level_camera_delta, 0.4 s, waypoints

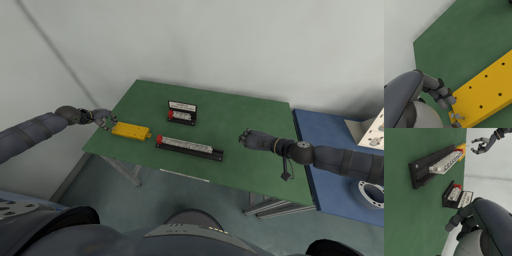R 251 540 344, 3 64 77, -100 0 4, 25, tips 15 19 124, 15 74 125, 7 44 74, -10 40 66, -22 39 59. L -421 582 445, -4 100 2, -24 2 -97, 26, tips 15 -26 125, 24 -68 126, 6 -68 125, -10 -40 66, -21 -39 59. Base. Head 7 54. Camera 651, 0 81 59, 100 0 0

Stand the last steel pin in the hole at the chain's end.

R500500500t500500500i500501500m500500499r500500499l500500500 L498508501500500500498t500498500i500503500m500501500r500499499l500500500 B500500500
